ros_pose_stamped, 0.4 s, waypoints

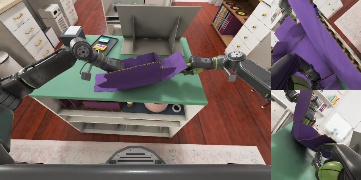R 513 -244 773, 9 54 -83, 14 82 55, 0, tips 32 78 94, 29 110 121, 5 40 64, -10 38 59, -22 37 54. L 466 84 781, 13 0 -99, -8 100 -1, 0, tips 15 -39 124, 22 -51 124, 6 -52 125, -10 -43 55, -22 -42 51. Base. Head 0 55. Camera 94 -1 1227, 57 0 -82, 0 -100 0
right_pose: {position: {x: 0.5127, y: -0.2443, z: 0.7735}, orientation: {x: 0.078, y: 0.954, z: 0.287, w: 0.023}}
right_gripper: {position: 0.0000}
right_thumb: {thumb_x: 0.0324, thumb_y: 0.0783, thumb_z: 0.0943}
right_index: {index_x: 0.0292, index_y: 0.1104, index_z: 0.1212}
right_middle: {middle_x: 0.0053, middle_y: 0.0400, middle_z: 0.0642}
right_ring: {ring_x: -0.0096, ring_y: 0.0378, ring_z: 0.0588}
right_little: {little_x: -0.0221, little_y: 0.0372, little_z: 0.0545}
left_pose: {position: {x: 0.4656, y: 0.0837, z: 0.7807}, orientation: {x: -0.040, y: 0.997, z: -0.004, w: 0.063}}
left_gripper: {position: 0.0000}
left_thumb: {thumb_x: 0.0147, thumb_y: -0.0394, thumb_z: 0.1238}
left_index: {index_x: 0.0216, index_y: -0.0511, index_z: 0.1243}
left_middle: {middle_x: 0.0065, middle_y: -0.0516, middle_z: 0.1247}
left_ring: {ring_x: -0.0100, ring_y: -0.0427, ring_z: 0.0555}
left_little: {little_x: -0.0219, little_y: -0.0422, little_z: 0.0508}
base: {forward: 0.0000, left: 0.0000, turn_left: 0.000}
head: {pan: 0.000, tilt: 0.959}

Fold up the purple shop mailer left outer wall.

right_pose: {position: {x: 0.5326, y: -0.2173, z: 0.7789}, orientation: {x: -0.017, y: 0.948, z: 0.318, w: -0.005}}
right_thumb: {thumb_x: 0.0323, thumb_y: 0.0782, thumb_z: 0.0942}
right_index: {index_x: 0.0296, index_y: 0.1114, index_z: 0.1209}
right_middle: {middle_x: 0.0053, middle_y: 0.0400, middle_z: 0.0641}
right_ring: {ring_x: -0.0096, ring_y: 0.0378, ring_z: 0.0587}
right_little: {little_x: -0.0215, little_y: 0.0374, little_z: 0.0540}
left_pose: {position: {x: 0.4652, y: 0.0841, z: 0.7781}, orientation: {x: -0.041, y: 0.997, z: -0.001, w: 0.063}}
left_thumb: {thumb_x: 0.0205, thumb_y: -0.0772, thumb_z: 0.1026}
left_index: {index_x: 0.0195, index_y: -0.0374, index_z: 0.1178}
left_middle: {middle_x: 0.0038, middle_y: -0.0310, middle_z: 0.1110}
left_ring: {ring_x: -0.0101, ring_y: -0.0430, ring_z: 0.0551}
left_little: {little_x: -0.0212, little_y: -0.0415, little_z: 0.0516}
